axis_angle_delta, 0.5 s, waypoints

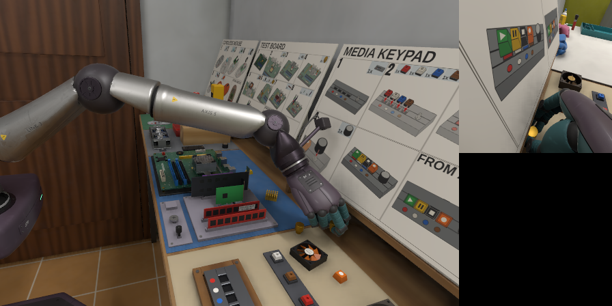R 785 -323 38, 47 -1 -88, -1 -100 0, 11, tips 15 34 124, 24 59 125, 6 60 125, -9 40 59, -21 40 53. Base. Camera 404 -673 372, 34 86 -38, 94 -34 6

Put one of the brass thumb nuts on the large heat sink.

position: -0.7 0.5 0.8; rotation: -0.43 0.30 0.85 2.1; gripper: 0.0; thumb: 0.2 1.5 -0.5; index: -0.2 -0.9 -0.3; middle: -0.1 -0.8 -0.4; ring: -0.1 0.2 -0.2; little: 0.0 0.2 -0.2
base: 0.0 0.0 0.0
